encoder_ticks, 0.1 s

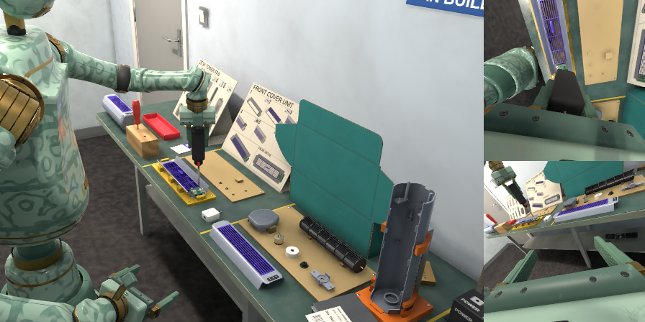R joints -33 33 2 102 -62 47 -116, 295 -255 74, 66 71 -25, 68 -71 -20, 110. L joints 58 42 -56 97 107 -123 -9, 482 248 194, 0 -1 -100, 99 -13 0, 42. Torso joints 374. Base. Camera 279 -1115 814, 22 87 -44, 97 -24 2
1669,2424,2067,3210,1343,2581,727,110,2710,2526,1411,3154,3270,644,1941,42,374,0,0,2048

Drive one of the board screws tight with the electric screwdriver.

1669,2423,2067,3209,1343,2582,725,110,2722,2530,1406,3162,3286,636,1962,32,374,0,0,2048
